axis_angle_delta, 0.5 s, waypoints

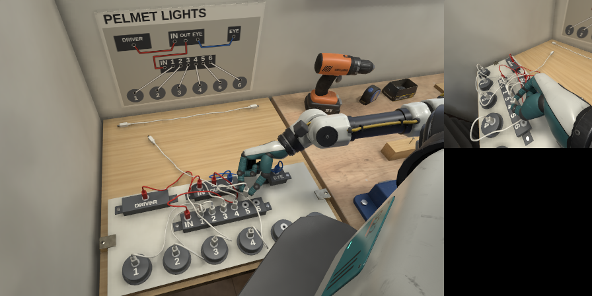R 286 -193 105, -21 70 -68, 97 22 -8, 2, tips 15 34 124, 16 56 125, 7 45 63, -10 43 56, -22 42 51. Base. Camera 112 157 677, 40 -54 -74, -78 -63 4

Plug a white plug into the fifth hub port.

position: -0.6 -0.4 -1.1; rotation: 0.44 -0.66 -0.62 9.8; gripper: 0.0; thumb: 0.1 0.5 -0.1; index: 0.0 -0.4 -0.1; middle: 0.0 -0.1 0.2; ring: 0.0 -0.1 0.2; little: 0.1 -0.1 0.2
